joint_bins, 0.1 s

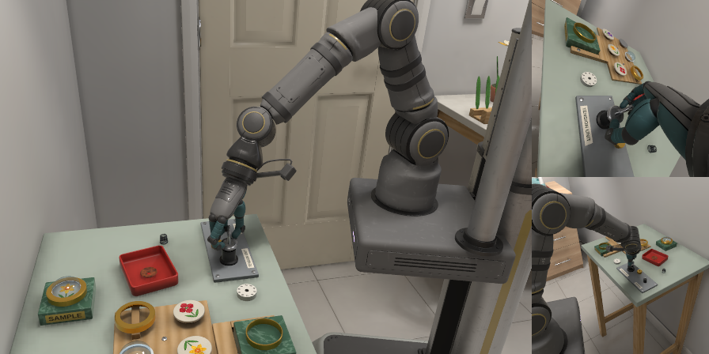R joints -24 18 5 112 47 25 -70, 424 280 863, -3 1 -100, 50 87 0, 15, tips 14 20 91, 14 58 92, 5 37 54. Torso joints 468. Base. Camera 314 1001 1368, 6 -89 -45, -100 -8 4

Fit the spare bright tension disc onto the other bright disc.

126 124 125 127 122 132 135 60 128 128 128 128 128 128 128 128 128 128 128 128 128
